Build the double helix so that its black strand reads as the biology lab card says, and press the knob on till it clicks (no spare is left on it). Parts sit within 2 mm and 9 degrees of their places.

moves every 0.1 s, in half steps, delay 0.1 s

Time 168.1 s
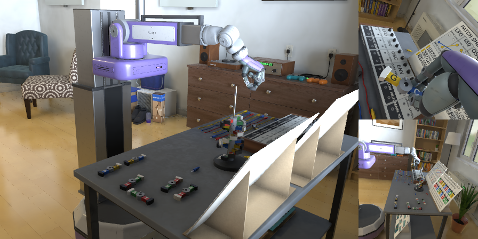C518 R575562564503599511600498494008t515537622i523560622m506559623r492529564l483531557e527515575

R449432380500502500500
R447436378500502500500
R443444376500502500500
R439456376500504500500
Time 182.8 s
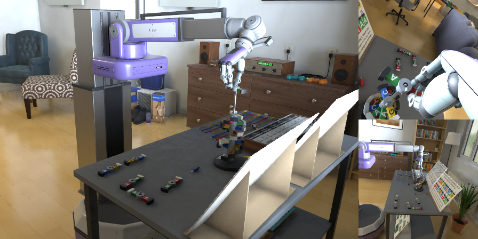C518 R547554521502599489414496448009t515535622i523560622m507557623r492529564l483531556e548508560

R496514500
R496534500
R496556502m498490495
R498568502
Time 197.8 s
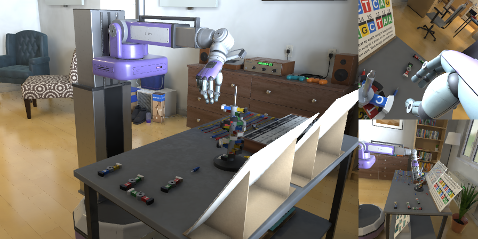C518 R528567519508599492436499423030t515525622i524570623m506570623r492530576l482532566e522517565

R380552481500562500500
R382562481500560502500
R386566479502560502500
R386570477502560502500
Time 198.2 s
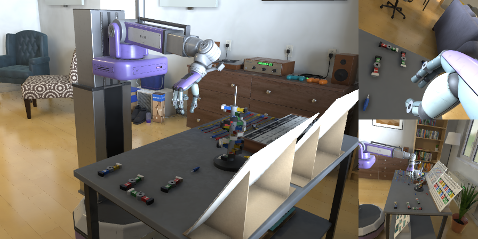C518 R505578516504599490411499454029t515525622i524570623m506570623r492531579l482532570e511525558

R386572477500560500500
R386572477500558500500
R388572478500558500500
R388572478502558502500
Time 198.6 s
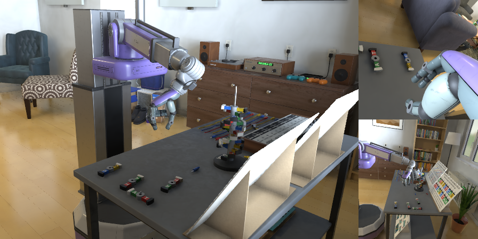C518 R483592511501599489400500492029t515525622i524570623m506570623r492531579l482532570e500537546

R390570478500560502500
R390570478500560500500
R392570478500560500500
R402562482500554500500
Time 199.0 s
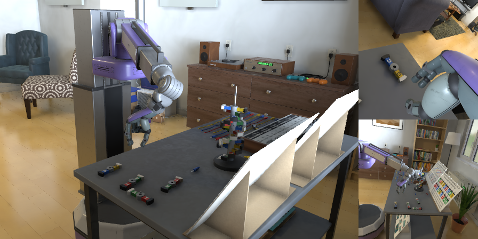C518 R461606506497599490405500532029t515525622i524570623m506570623r492531579l482532570e484549531

R418554484500548500500
R440538490500536500500
R460528492500526502500
R480512496
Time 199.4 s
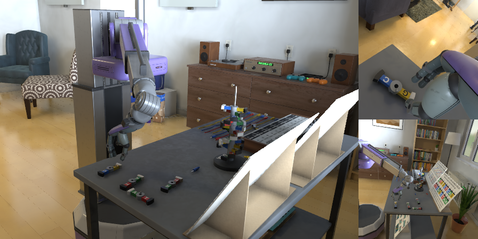C518 R447616503494599491419501559029t515525622i524570623m506570623r492531579l482532570e470558518

R492504500500504500500
hold
hold
hold
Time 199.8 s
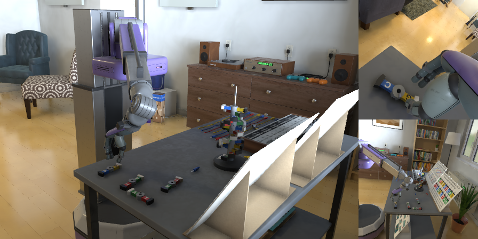C518 R445617503494599492421500561029t515525622i524570623m506570623r492531579l482532570e467560516

hold
hold
R502498500
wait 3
R502508496500502500500t500504500i500497500m500496500
R504520492t500506500i500496500m500494500
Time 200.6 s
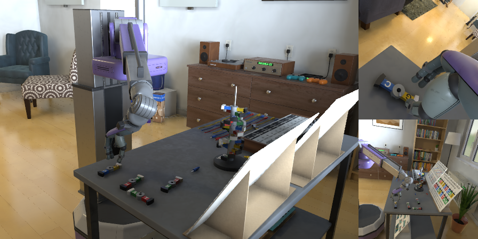C518 R445617503494599492421500561029t515525622i524570623m506570623r492531579l482532570e467560516

R502528494t500506500i500496500m500494500
R500530498t500505500i500496500m500494500
R500524500t500505500i500496500m500494500
R500518500t500505500i500495500m500494500
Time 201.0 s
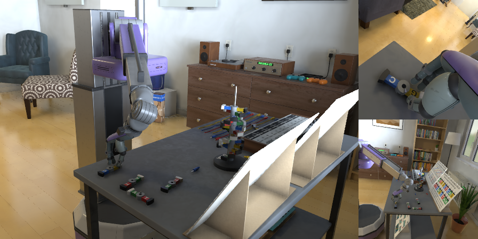C518 R446622502494599492422500562017t515532622i524565623m506562623r492531579l482532570e468564515

R500510502t500505499i500495499m500494499
Rt500502499i499500500m500498499
Rt501509497i499498500m500496498r500500498l500500499
Rt502516494i499495499m500493497r500499496l501499497
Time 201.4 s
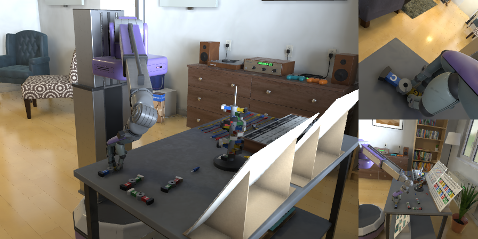C518 R446624502494599492422500562011t515534623i524561623m506558623r492531579l482532570e468566515

Rt502519492i499492498m499490496l501499496
Rm499490495r500499496l502499496
Rt502518493i499492498m499489495r500499496l502500496
Rr500499496l501499496
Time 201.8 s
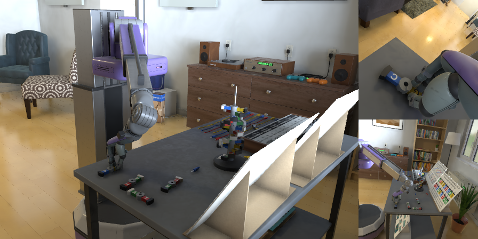C518 R446625502494599492422500562008t515536622i523560622m506558623r492530575l483531566e468566515

Rt501518493r500499496l501499496
Ri500494498r500499496l500499496
R500500500r500499496
Rr500499496
